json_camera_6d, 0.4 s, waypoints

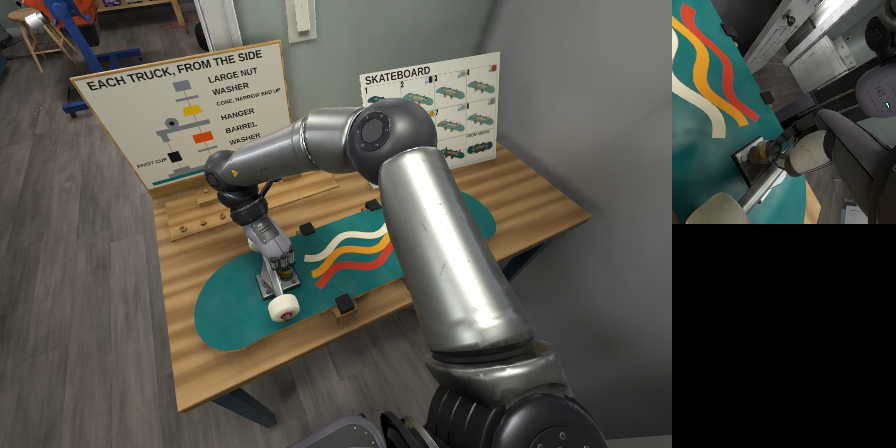R -103 74 594, 0 62 79, 66 59 -46, 5, tips 10 27 104, 14 51 105, 5 38 53, -8 36 46. Base. Head -25 52. Camera 636, 0 -62 -79
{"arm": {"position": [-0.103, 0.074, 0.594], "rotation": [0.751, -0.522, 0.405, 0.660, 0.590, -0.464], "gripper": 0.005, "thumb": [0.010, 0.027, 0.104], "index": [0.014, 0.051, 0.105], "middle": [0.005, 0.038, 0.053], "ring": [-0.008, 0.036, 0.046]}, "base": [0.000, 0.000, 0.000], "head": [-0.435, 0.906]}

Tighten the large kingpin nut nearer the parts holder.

{"arm": {"position": [-0.104, 0.073, 0.593], "rotation": [0.631, -0.612, 0.477, 0.776, 0.494, -0.392], "gripper": 0.010, "thumb": [0.009, 0.022, 0.104], "index": [0.013, 0.055, 0.106], "middle": [0.005, 0.038, 0.053], "ring": [-0.008, 0.036, 0.046]}, "base": [0.000, 0.000, 0.000], "head": [-0.435, 0.906]}
